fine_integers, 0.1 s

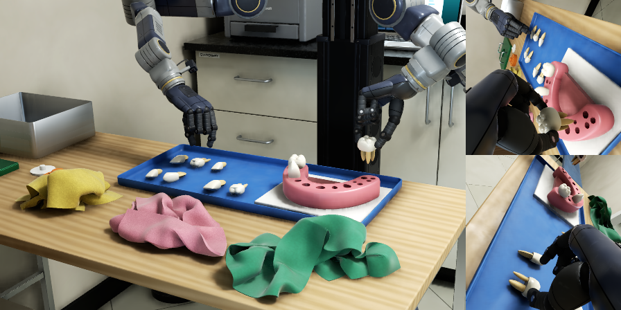R 432 -125 65, 7 11 -99, 6 99 11, 23, tips 15 21 124, 15 73 126, 6 43 74, -10 40 66, -21 39 60. L 444 308 138, 45 -11 -89, 15 99 -5, 17, tips 15 -25 125, 15 -70 125, 7 -45 63, -10 -42 56, -22 -42 51. Base. Camera 1629 818 560, -77 -55 -33, -57 82 -4
43159,-12504,6467,1038,30654,1699,2251,1478,2070,12402,1541,7320,12553,589,4322,7424,-962,3998,6596,-2131,3923,5989,44414,30754,13795,1870,26579,-1134,1740,1499,-2505,12452,1483,-6969,12535,665,-4521,6261,-1048,-4205,5590,-2218,-4210,5077,0,0,0

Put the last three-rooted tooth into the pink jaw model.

43162,-12477,6349,1151,30710,1556,2225,1492,2080,12404,1471,7299,12552,577,4357,7383,-965,3989,6595,-2110,3926,5995,44366,30786,13573,1925,26504,-876,236,1619,-3616,12137,1654,-5781,12232,668,-4441,6315,-1069,-4227,5578,-2178,-4210,5062,-22,9,0
